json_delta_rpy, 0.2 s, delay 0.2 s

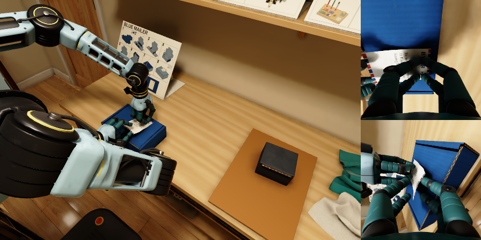R 381 1 98, 87 1 -50, -48 -26 -84, 19, tips 18 -28 131, 19 8 132, -19 4 130, -19 -30 131. L 481 -5 89, 0 1 -100, 100 -5 0, 1, tips 19 9 130, 19 -8 130, -19 -9 130, -19 8 130. Base. Camera 50 -493 743, 57 40 -72, 58 -81 2

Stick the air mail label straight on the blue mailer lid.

{"right": {"position": {"x": -0.1, "y": 0.4, "z": 0.0}}, "left": {"position": {"x": -0.1, "y": 0.4, "z": 0.1}, "grip": 0.03}}
